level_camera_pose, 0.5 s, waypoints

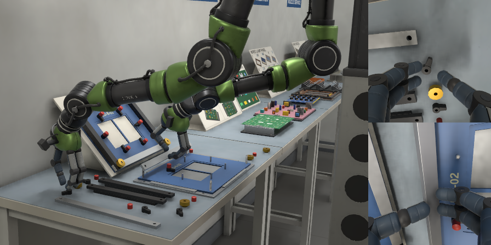R -41 432 1460, -20 97 10, 87 22 -44, 8, tips 0 -8 121, 12 16 134, -12 16 134. L -292 440 1225, 0 100 0, -76 0 65, 21, tips 0 20 146, 12 -18 147, -12 -18 147. Base. Camera 468, 1 22 98, 100 -3 0
R490608615480597510587522456008t500500500i500500500m500500500 L427610556500600500424500565021t500500500i500500500m500500500 B500500500

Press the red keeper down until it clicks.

R490606615480597510587522456000t500510497i500479485m500479485
